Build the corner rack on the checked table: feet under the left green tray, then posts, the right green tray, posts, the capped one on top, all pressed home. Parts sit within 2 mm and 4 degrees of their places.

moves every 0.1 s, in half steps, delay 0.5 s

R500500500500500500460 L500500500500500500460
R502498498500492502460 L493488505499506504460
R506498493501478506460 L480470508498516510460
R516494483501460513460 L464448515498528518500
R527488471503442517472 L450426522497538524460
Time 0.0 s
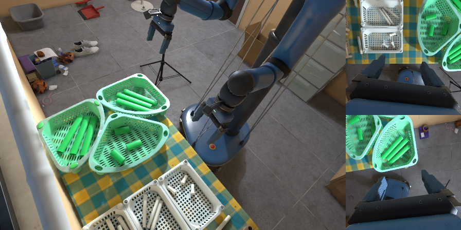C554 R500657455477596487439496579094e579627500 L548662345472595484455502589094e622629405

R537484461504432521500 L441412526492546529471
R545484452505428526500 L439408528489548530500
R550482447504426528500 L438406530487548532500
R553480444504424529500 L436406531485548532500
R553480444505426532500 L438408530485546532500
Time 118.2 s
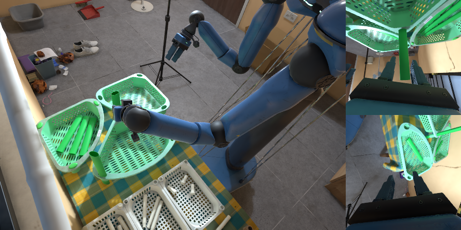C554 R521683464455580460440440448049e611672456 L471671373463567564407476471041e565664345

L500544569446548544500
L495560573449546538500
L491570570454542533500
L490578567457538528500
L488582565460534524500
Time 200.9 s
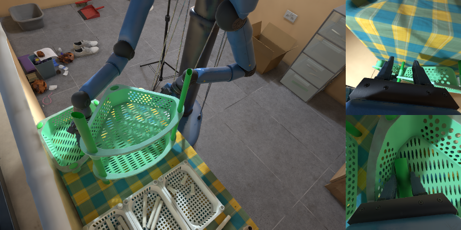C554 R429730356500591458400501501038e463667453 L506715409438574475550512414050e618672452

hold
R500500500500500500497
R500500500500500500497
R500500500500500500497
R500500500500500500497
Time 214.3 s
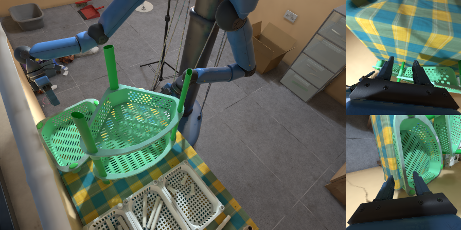C554 R391708397541580456555440442050e432658468 L506715410438574475550512414050e618672452

R515528485
R511520488
R505510495
hold
R500500500
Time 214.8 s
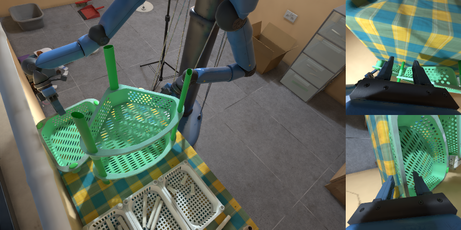C554 R396719391541580456555440442050e434658465 L506715409438574475550512414050e618672452

hold
R500500500500500500460
R500500500500500500460
R500500500500500500460
R500498500500500500460
R500498500500500500467
hold
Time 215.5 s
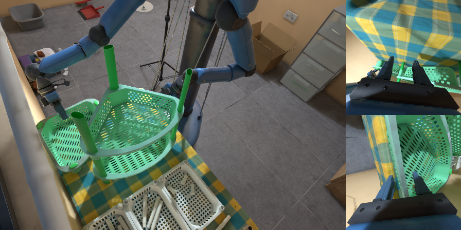C554 R398723389541580456555440442050e435657463 L506715410438574475550512414050e618672452

hold
hold
hold
hold
R500498500 L500498500
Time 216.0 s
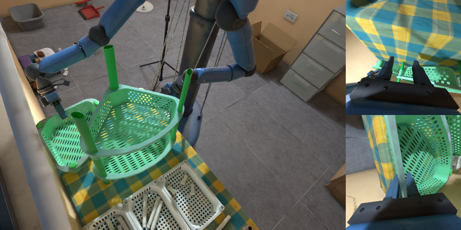C554 R398723389541580456555440442019e435657463 L506715409438574475550512414050e618672452

R500490500e500494502 L500490500e500492500
R500480500e500482502 L500480500e500482500
R500470500e500472502 L500472500e500470500
R500462500498500500500e500466502 L500466500e500464500
R500454500e502464502 L500458500e500462500
R500448500e503466505 L500450500e500460500
R500454500e502464502 L500454500e500460500
R500460500e500460502 L500460500e500460500
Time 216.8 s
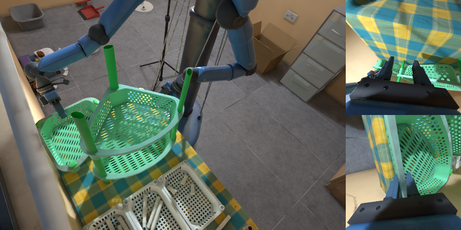C554 R398720389541580457555440441019e435655463 L506712409438574475550512414050e618670452

R500460500e500460500 L500462500e500460500
R500458500e500460502 L500460500e500460500
R500458500e500462502 L500458500e500460500
R500460500e500462502 L502460500e500460500
R500462500e500462502 L502464502e502460500
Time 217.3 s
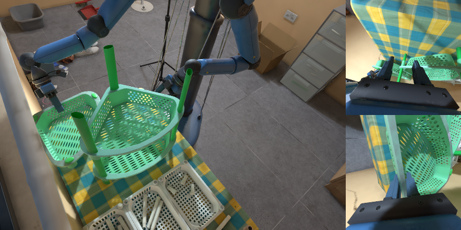C554 R398708389541580456555440442019e435645464 L506700409438574475550512414050e618660452

R500462500e500462502 L500464502e500460498
R500458500e500462502 L500460500e500462500
R500458500e500462502 L500460500e500462500
R500460500e500462502 L500462500e500460500
R500460500e500462502 L500460500e500460500
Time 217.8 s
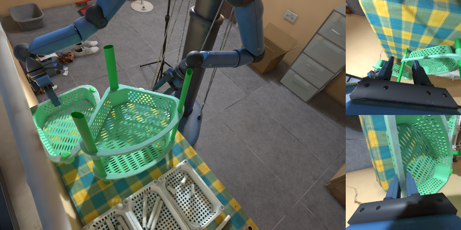C554 R398697389541580456555440442019e435634464 L506689409438574475550512414050e618649452

R500460500e500462502 L500462500e500460500
R500460500e500462502 L500460500e500460500
R500462500e500460502 L500462500e500460500
R500462500e500460500 L500464500e500460500
R500458500e500462502 L500460500e500460500
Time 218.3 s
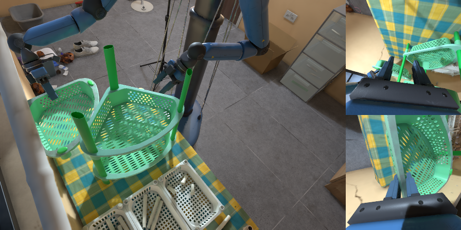C554 R398686389541580456555440442019e435624464 L506678409438574475550512414050e618638452

R500458500e500462502 L502460500e500460500
R500460500e500462502 L502462500e500460500
R500460500e500462502 L500462500e500460500
R500460500e500462502 L500460500e500460500
R502464502e500462502 L500464500e500460500
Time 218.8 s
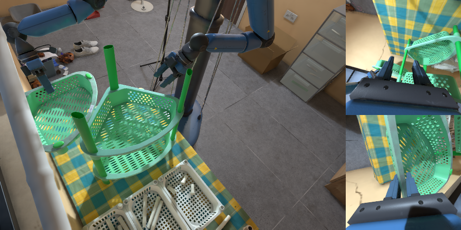C554 R398676389541580456555440442019e435613463 L506668409438574475550512414050e618627452

R502468502e498458500 L500470502e500460498
R502476500e497462497 L500478502e500466498
R500486500e498478500 L500486500e500482500
hold
R500496500
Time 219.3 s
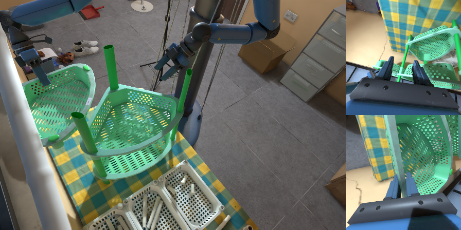C554 R398665389541580456555440442019e435602464 L506657409438574475550512414050e618616452

hold
hold
R505494507
R507488514
R512484519498504498500
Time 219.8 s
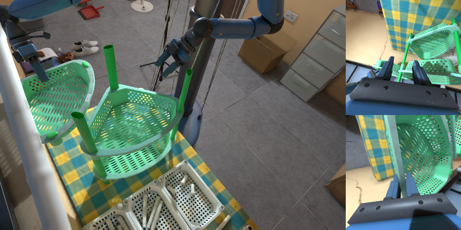C554 R398661389541580456555440442019e435594463 L506653409438574475550512414050e618610452

R514482521497508497500
R517482526496508499500
R518478528496510499500
R520476529497512497500
R522474529495514495500
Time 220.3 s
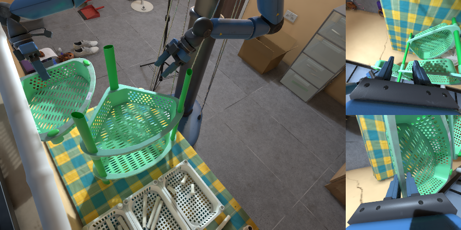C554 R399659391540580456555440441019e436597465 L506653409438574475550512414050e618610452

R524472532495516495500
R525472534495518497500
R526470532497518497500
R527468534498520498500
R527468534502524498500
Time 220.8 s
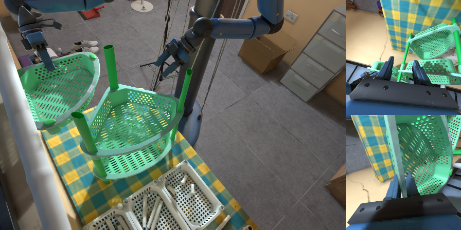C554 R404654398536579450548438437019e446609474 L506653409438574475550512414050e618610452

R527470534504528499500
R528470533506530499500
R530468533508530502500
R528468533506532501500
R526468530504532501500
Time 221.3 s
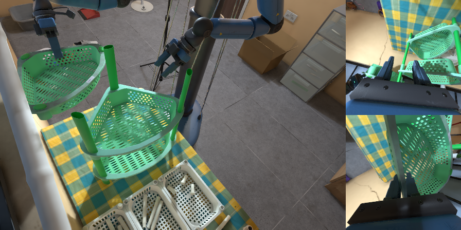C554 R411646408527577442533436431019e458619485 L506653409438574475550512414050e618610452

R527470528500532500500
R523472525498532500500
R517480516496526499500
R509488508494518499500
R503494503496510499500
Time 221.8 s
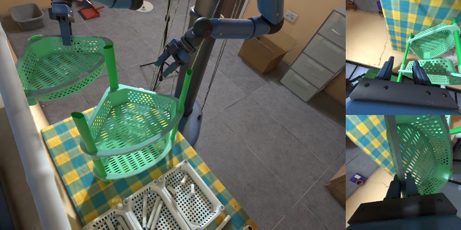C554 R419637417508581442511441420019e470624493 L506653409438574475550512414050e618610452

hold
hold
hold
hold
R498498500498500502500
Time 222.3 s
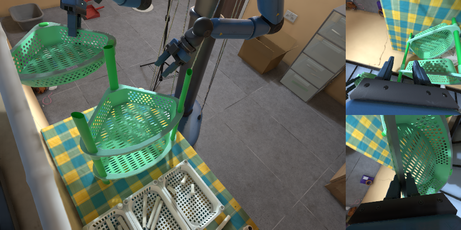C554 R423632422493580440490440421019e480626500 L506653409438574475550512414050e618610452

B499501500
R496500499 B497501500
R495498497 B496501499
R493496496 B496502499
R491498496 B495503500
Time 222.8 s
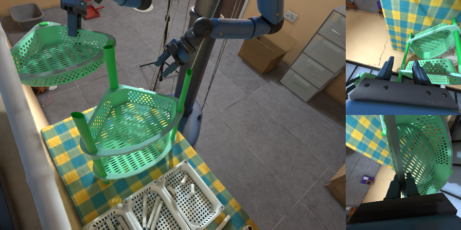C554 R423632422493580440490440421019e480626500 L506653409438574475550512414050e618610452

R489498494 B494503500
R490498492 B493503499
R488498491500498502500 B493504499
R483498492 B492504499
R481498492 B491504498
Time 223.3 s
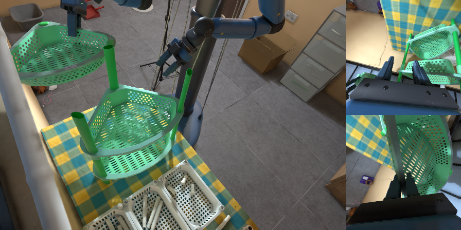C554 R423632422493580440490440421019e481626500 L508653410438574475550512414050e619610452

R482498490498500500500 B489504498
R482498490 B489505499
R480496490 B489505499
R478496487 B488506498
R477498485 B487506498
